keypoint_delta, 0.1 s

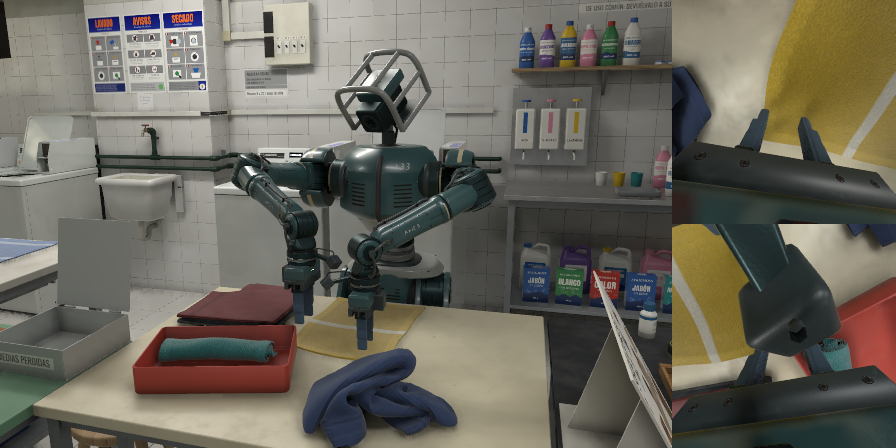R -82 491 1269, 0 100 -4, -31 -4 -95, 47. L 56 538 1231, 0 100 0, 30 0 95, 42. Base. Camera 1397, 0 22 98, 100 2 0

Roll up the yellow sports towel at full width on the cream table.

R502498480495504494500496483 L500501500 B500500500
